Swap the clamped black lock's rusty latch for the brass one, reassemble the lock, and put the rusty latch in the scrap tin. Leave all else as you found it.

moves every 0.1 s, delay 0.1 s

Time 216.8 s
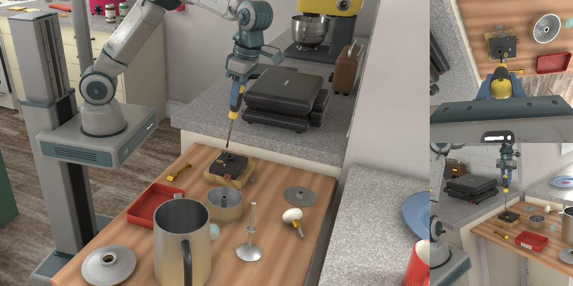C529 R520600492483598508455500411032e468538550

R529512536507511511500
R525522530506509508500
R520535522504506505500e521523503
R515543515502503502500e517520507
R514544507499502498500e512516508
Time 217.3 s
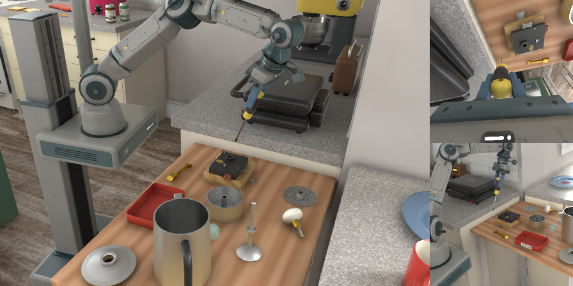C529 R533611508470593521441499419032e482551550

R516540499496501494500e509512507
R522535487493501490500
R528533479491500488500
R533542474490500487500
R531552476491500488500
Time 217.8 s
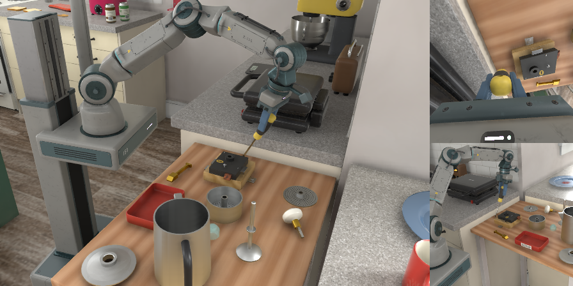C529 R545627503484598512440500420032e487558551

R526558480491500490500
R521552483492500490500e513522503
R516546486492500491500
R511539491494500492500
R505527495496500495500
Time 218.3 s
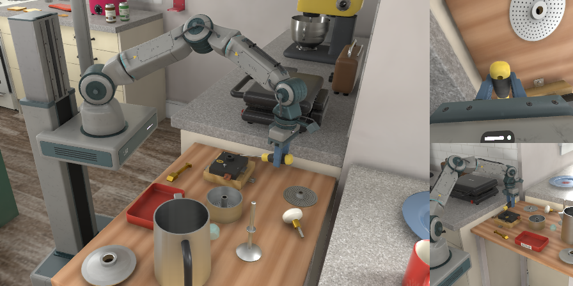C529 R557653495499600500440499420032e494570551

R502513498498500497500
R501505499
hold
R500500499499500499500
hold
R500500500499500499511
R500501500
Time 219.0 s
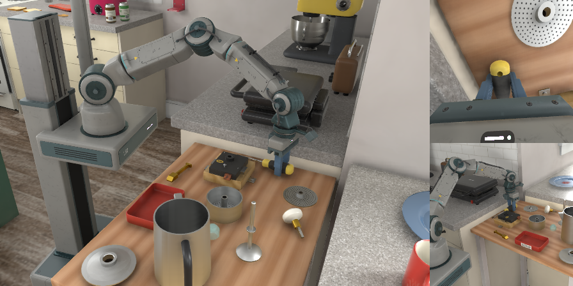C529 R558659494502600498440500420032e495572551

hold
hold
hold
hold
hold
R500495500
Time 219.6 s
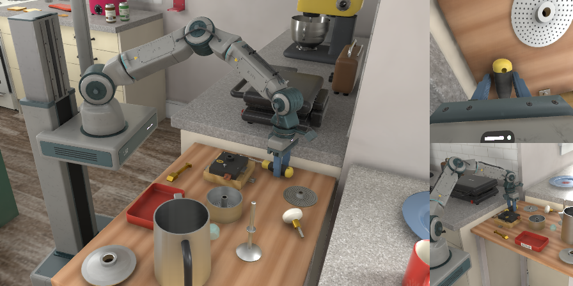C529 R558659494503600497440500420043e495572551

R500489500
R500481500
R500476500
R499472499500504500500
R496471499500510500500e494490505
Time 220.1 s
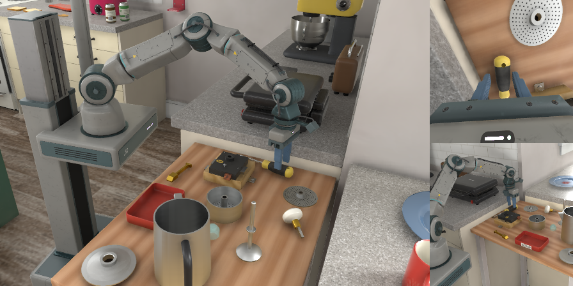C529 R558651494503600497440500420043e494569551

R489470498500522500500e494490509
R483471496500534501500e493489510
R476479494501545501500e495492511
R471489493501551500500e496494513
R467496493501554500500e498498514
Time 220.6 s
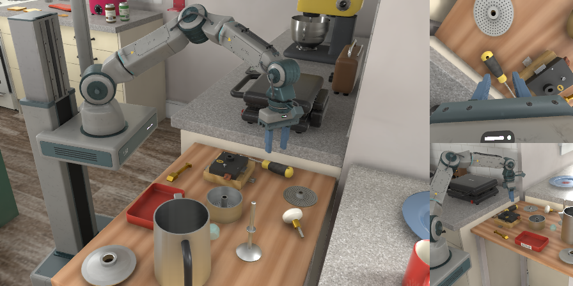C529 R549638492501600497407500464043e490563555

R467498492501554500500
R467500492501554501500
R467501493501555501500
R467500493500555500500e501504511
R467500492500554500500e502506510
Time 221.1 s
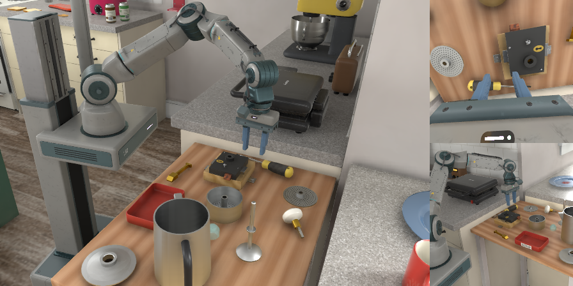C529 R533637488498600499418499557043e489562561

R467500493500554500500e503507509
R467501493500554499500e503507507
R471504493500553499500e505509506
R476507495500549499500e506512504
R485509496500537500500
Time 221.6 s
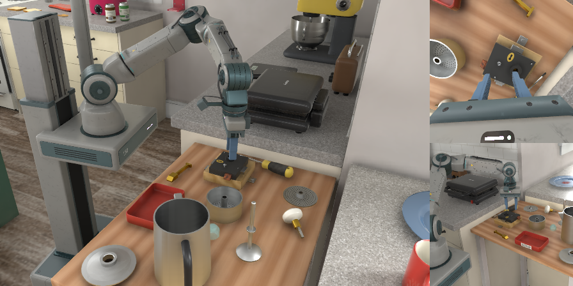C529 R517638484500600501499499600043e490566566

R491508498500524500500
R496505499500512500500
hold
hold
hold
R500501499500500500475
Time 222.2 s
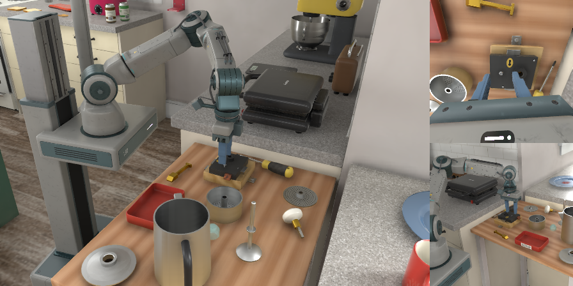C529 R513641483500600502530498595043e492569566

R500502499
R501504500
R501505500
R500506500
R499507500
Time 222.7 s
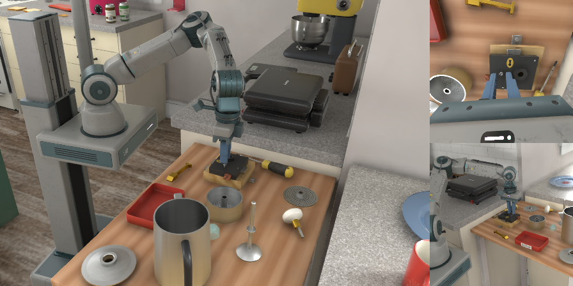C529 R514643483501600502530498595018e493570566

R500508500
R500509500
R500507500
R500504500499500500500
R500502500
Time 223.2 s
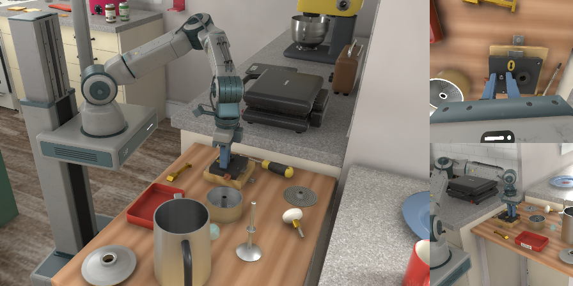C529 R514646483500600502530498595018e493571566

hold
hold
hold
R500500500500500500482
hold
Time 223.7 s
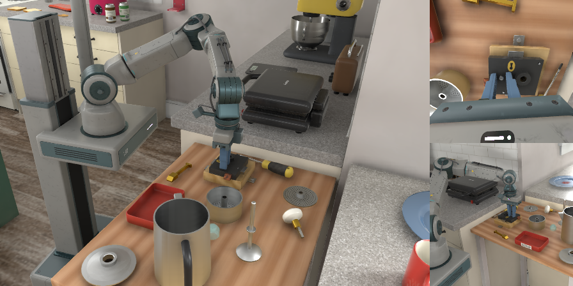C529 R514647483500600501530499595015e493572566

hold
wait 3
R500500500500477500500e498495498
R500500500501454500500
R500500500501443500500
R500500500500443500500e491481493
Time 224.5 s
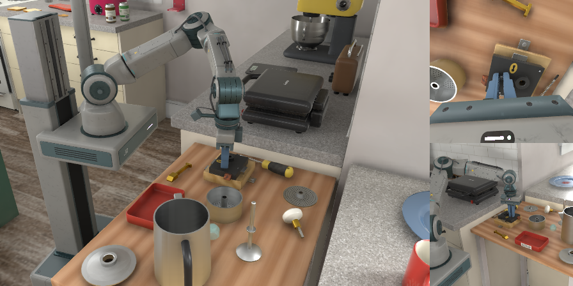C529 R514647483500600501489499599008e491567564

R500500500501442500500
R500499501501442500500
R500499501501442500500e488482490
R500499501501443500500
R500499501501442500500
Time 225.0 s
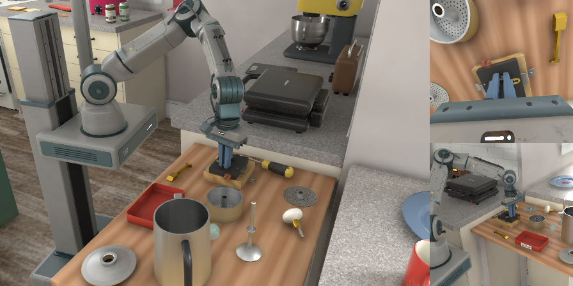C529 R514647483500600501409500542008e486557559

R500499501501442500500e488482487
R500499501501442500500
R500499501501442500500
R500499501501442500500e486484485
R499499501501443500500
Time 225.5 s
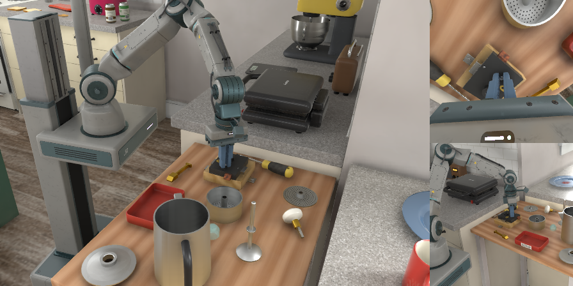C529 R514647483500600501412500453008e480550553

R499499501500443500500
R499499501501442500500e487488485
R499499501501442500500
R499499501500442500500
R499499501501442500500
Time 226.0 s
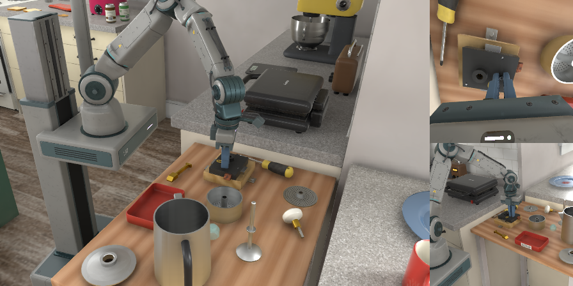C529 R514647483500600500505500400008e472542544

R500499501501443500500e489492485
R500499501500443500500
R500499500500442500500
R500499500501442500500
R500499500501443500500e490496486
